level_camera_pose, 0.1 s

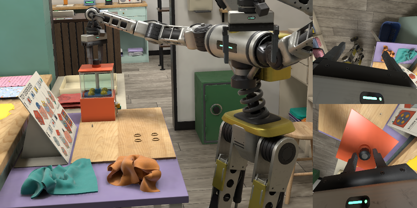R -287 424 2253, 0 100 0, -71 0 -70, 46. L 234 253 1307, 0 100 0, -100 0 7, 110. Base. Camera 697, -1 27 96, 100 4 0
R428606813500600500429500430046 L559563577500600500400500507110 B500500500

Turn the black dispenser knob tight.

R428606813500600501441500419046
